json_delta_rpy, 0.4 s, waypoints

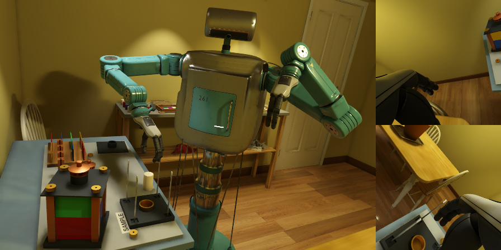R 456 -96 987, 2 0 -100, 40 92 1, 64, tips 15 8 124, 24 86 125, 7 86 126. L 379 285 1188, 0 0 -100, -100 0 0, 96, tips 15 12 123, 21 -106 124, 4 -106 125. Base. Camera 1226 361 1384, -88 -37 -29, -42 90 11

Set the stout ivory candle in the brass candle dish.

{"right": {"position": {"x": -70.1, "y": -41.1, "z": -39.9}, "rotation": {"roll": -0.1, "pitch": 1.1, "yaw": 21.3}, "grip": 0.67, "thumb": {"thumb_x": 0.1, "thumb_y": -1.1, "thumb_z": 0.0}, "index": {"index_x": 0.0, "index_y": 0.2, "index_z": 0.0}, "middle": {"middle_x": 0.0, "middle_y": 0.2, "middle_z": 0.0}}, "left": {"position": {"x": -0.2, "y": -0.3, "z": 0.2}, "rotation": {"roll": 0.1, "pitch": 0.0, "yaw": 0.0}}}
